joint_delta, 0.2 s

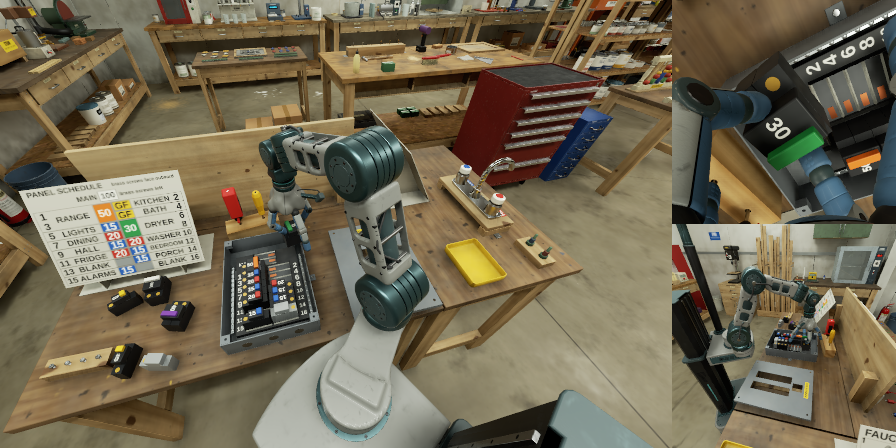R joints 70 -69 16 101 1 63 -82, 496 -167 171, 1 -1 -100, 16 99 -1, 34, tips 0 -26 156, 98 0 155, 0 27 157, -97 0 156. Torso joints 574. Base. Head -43 46. Camera -1 108 747, 51 -48 -72, -68 -73 0

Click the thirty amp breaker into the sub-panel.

R479441439568492498632486t500518492i500500500m500473486r500500500 B500500500 E500500
